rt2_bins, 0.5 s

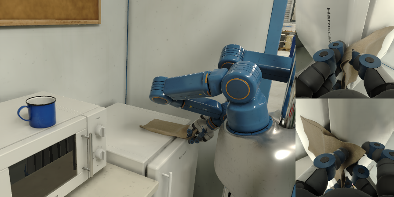R 429 94 863, 39 59 -70, -49 -51 -71, 6, tips 0 -4 115, 15 38 117, -18 10 120. L 337 177 865, 47 49 -73, 41 61 67, 0, tips 0 10 116, 17 -7 119, -15 -10 120. Camera -715 722 1426, 91 -27 -31, -27 -96 5

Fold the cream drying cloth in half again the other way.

0 128 129 161 102 150 127 254 128 128 128 128 126 128 128 128 128 128 128 160 107 146 123 255 128 128 128 128 128 128 128 128 128
